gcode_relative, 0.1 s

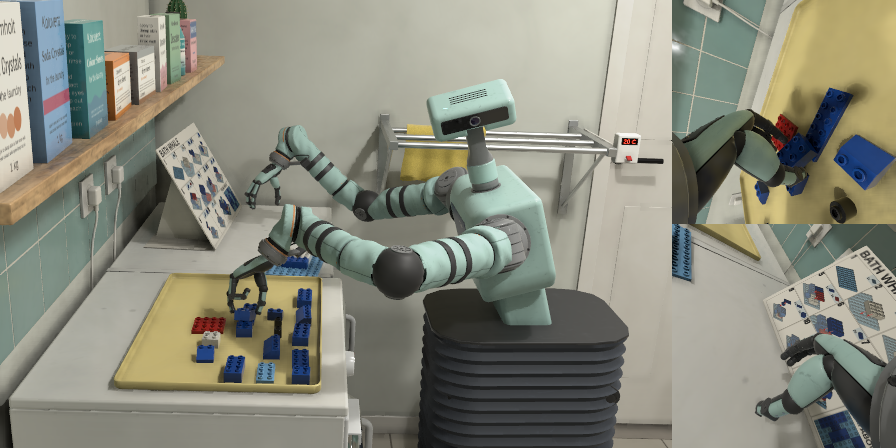R 640 -414 926, -1 0 -100, 86 51 -1, 64, tips 13 1 104, 18 78 105, 3 78 105. L 632 256 893, 2 34 -94, -99 16 3, 26, tips 13 -13 104, 13 -66 105, 6 -36 63. Base. Camera 497 1696 1527, -3 -95 -30, -100 2 4

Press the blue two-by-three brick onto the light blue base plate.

T1 G91 G1 X0.0 Y0.0 Z0.0 A0.0 B0.0 C0.0 S64.3
T2 G91 G1 X0.0 Y0.3 Z-0.5 A0.0 B0.0 C0.0 S19.4
T2 M100 (thumb) -0.1 -4.6 0.0
T2 M100 (index) 0.0 4.0 0.0
